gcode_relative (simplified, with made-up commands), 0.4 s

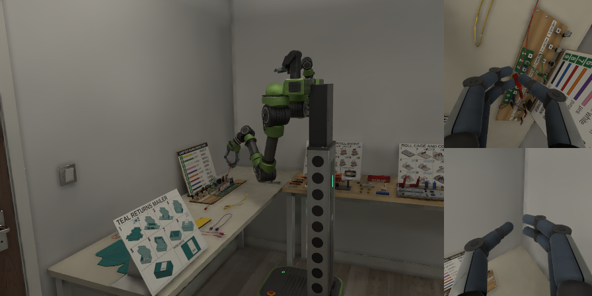R 299 -550 1601, 86 -50 -13, -49 -87 8, 15, tips 0 -16 145, 12 16 147, -12 15 147. L 473 -49 1002, 18 13 -97, 94 25 21, 6, tips 0 9 145, 12 -17 146, -12 -10 145. Base. Camera -466 2019 1500, 43 -89 -17, -90 -43 -4

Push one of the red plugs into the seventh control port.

T2 G91 G1 X-2.1 Y-38.7 Z-20.9 A-6.5 B0.8 C-2.3 S0.0
